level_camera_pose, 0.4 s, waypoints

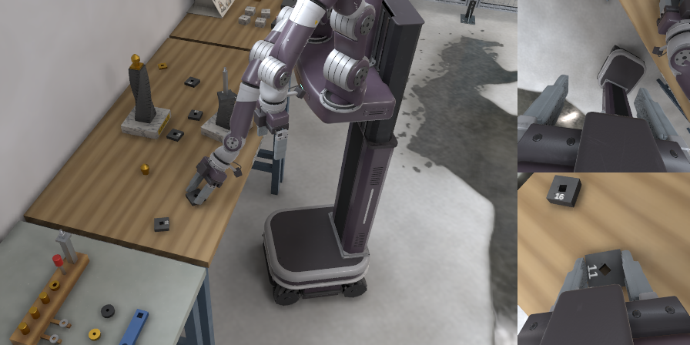R -185 1205 1103, -57 74 -35, -52 0 85, 49. L 49 902 1020, -1 100 0, -43 0 90, 94. Base. Camera 1224, 1 71 71, 100 -2 0
R454801526443574465448500585049 L512726505499600500457500590094 B500500500

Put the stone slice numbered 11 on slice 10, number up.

R455772550442574466451501587040 L512725505
